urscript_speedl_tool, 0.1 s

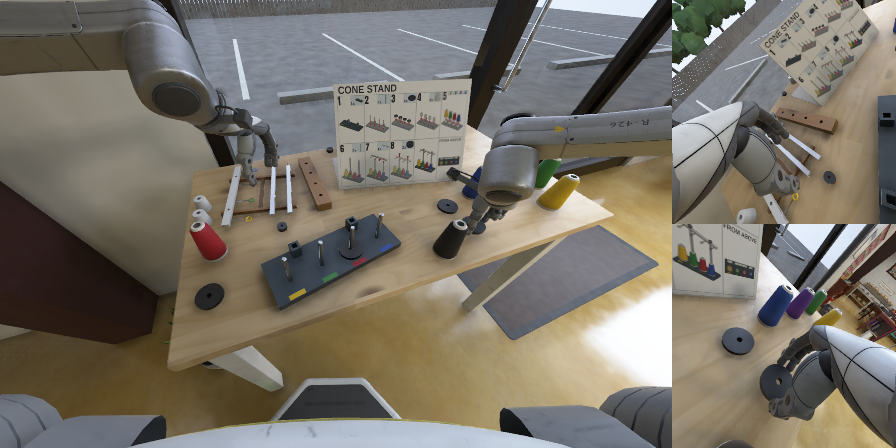R 366 433 394, 1 100 0, 78 -1 63, 52, tips 13 14 134, 26 82 136, 7 82 135, -11 44 64. L -163 291 421, 0 100 0, -26 0 -96, 60, tips 12 -12 134, 26 -89 136, 7 -89 135, -11 -43 71. Base. Camera 476, 0 75 67, 100 0 0

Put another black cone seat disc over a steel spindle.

speedl(in_tool([0.003, -0.022, -0.225, -0.02, -0.01, -0.33]), a=5) # right
rq_move(165) # right
set_thumb([0.000, 0.000, 0.000]) # right
set_index([0.000, 0.000, 0.000]) # right
set_middle([0.000, 0.000, 0.000]) # right
set_ring([0.000, 0.000, 0.000]) # right
speedl(in_tool([0.000, 0.000, 0.000, 0.00, 0.00, 0.00]), a=5) # left
rq_move(106) # left
set_thumb([0.000, 0.000, 0.000]) # left
set_index([0.000, 0.000, 0.000]) # left
set_middle([0.000, 0.000, 0.000]) # left
set_ring([0.000, 0.000, 0.000]) # left
set_base([0.000, 0.000, 0.00])
